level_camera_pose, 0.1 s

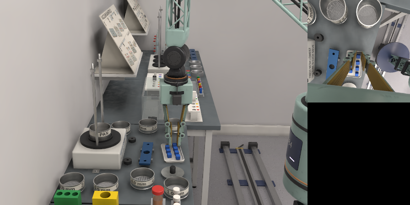R 84 666 1271, 0 100 0, 100 0 4, 21. Camera 703, 0 37 93, 100 0 0
R521667568500600500600500504021

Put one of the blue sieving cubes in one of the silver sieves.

R521667568500600500600500504011
